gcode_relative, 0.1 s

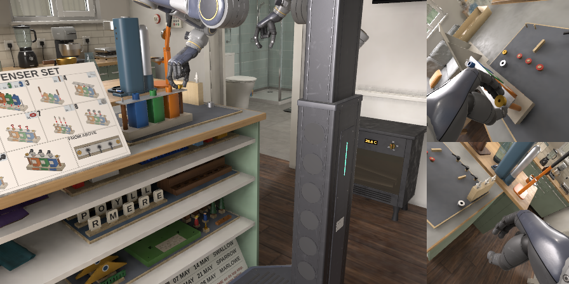R 388 -376 1146, 0 0 -100, 97 26 0, 34, tips 15 22 124, 24 72 126, 6 71 125, -10 40 66, -21 39 59. L 460 53 1031, 0 0 -100, -27 -96 0, 21, tips 15 -28 125, 24 -64 125, 6 -64 126, -10 -40 66, -22 -39 60. Base. Camera -580 916 1247, 67 -67 -32, -71 -70 -3

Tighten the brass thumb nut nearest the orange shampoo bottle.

T1 G91 G1 X0.0 Y0.4 Z0.2 A0.0 B0.0 C0.0 S34.4
T2 G91 G1 X0.2 Y0.4 Z-0.3 A0.0 B-0.1 C-3.9 S3.3
T2 M100 (thumb) 0.9 -7.0 -2.4
T2 M100 (index) -0.5 3.2 -1.2
T2 M100 (middle) 0.0 2.9 -1.3
T2 M100 (ring) 0.0 0.0 -1.0
T2 M100 (little) 0.4 0.0 -1.5
